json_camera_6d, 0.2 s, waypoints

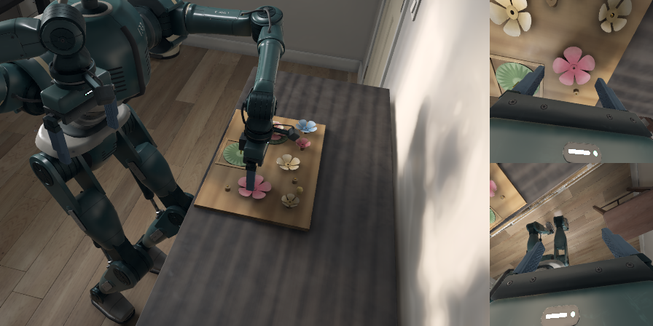R -283 -45 779, -5 74 67, -49 56 -67, 110. L 27 25 1120, -5 75 66, -25 63 -73, 97. Base. Camera 832, 5 -74 -67
{"right": {"position": [-0.283, -0.045, 0.779], "rotation": [0.872, 0.360, -0.332, -0.487, 0.562, -0.669], "gripper": 0.110}, "left": {"position": [0.027, 0.025, 1.120], "rotation": [0.967, 0.202, -0.152, -0.248, 0.633, -0.733], "gripper": 0.097}, "base": [0.000, 0.000, 0.000]}

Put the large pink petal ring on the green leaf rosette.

{"right": {"position": [-0.283, -0.045, 0.779], "rotation": [0.872, 0.360, -0.332, -0.487, 0.562, -0.669], "gripper": 0.110}, "left": {"position": [0.027, 0.039, 1.130], "rotation": [0.964, 0.210, -0.162, -0.260, 0.631, -0.731], "gripper": 0.097}, "base": [0.000, 0.000, 0.000]}
